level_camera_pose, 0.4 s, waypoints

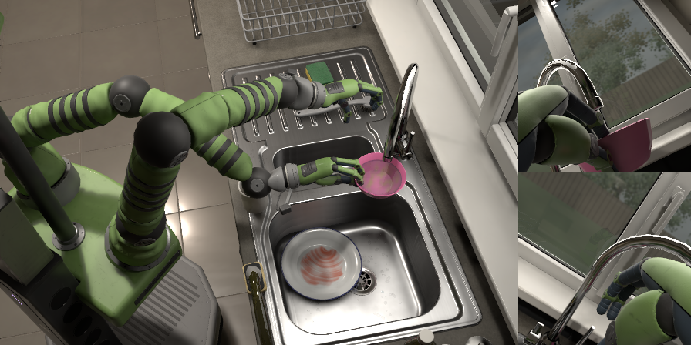R 187 1143 994, 46 88 11, 86 -48 18, 62, tips 15 2 145, 23 79 144, 6 80 144. L 174 1236 842, 84 54 8, -53 84 -12, 0, tips 14 -33 146, 24 -47 143, 6 -49 144. Camera 2301, -5 81 58, 100 6 0
R547786498546588511586452518062t500500500i500500500m500500500 L544809461584554508447584488000t500500500i500500500m500500500

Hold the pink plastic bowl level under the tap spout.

done
